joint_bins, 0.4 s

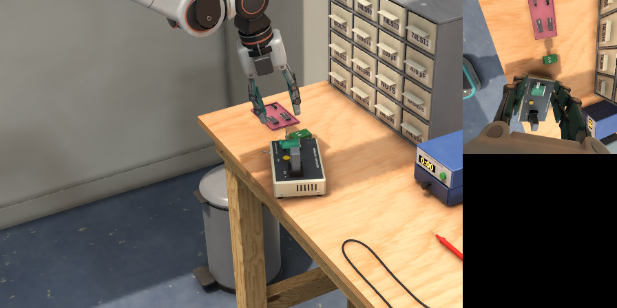R joints 89 53 125 -1 76 -65, 40 -809 125, -1 -23 -97, -41 -89 21, 56. Torso joints 184. Camera -1192 -189 869, 79 -32 -53, -42 -90 -7

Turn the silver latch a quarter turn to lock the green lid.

127 90 162 126 75 129 204 128
